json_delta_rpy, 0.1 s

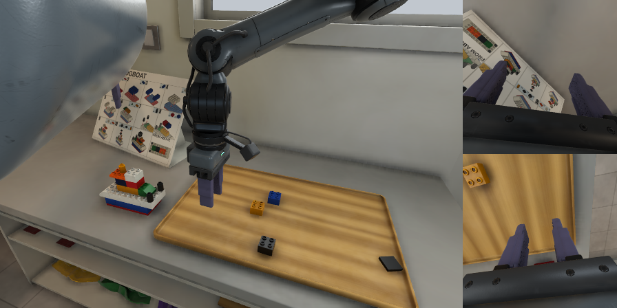R 291 -209 108, 0 0 -100, -90 44 0, 37. L 632 114 210, 0 0 -100, 0 100 0, 94. Base. Camera -158 -197 451, 87 -10 -47, -11 -99 2

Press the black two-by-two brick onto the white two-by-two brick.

{"right": {"position": {"x": -11.9, "y": -19.7, "z": -3.7}}}
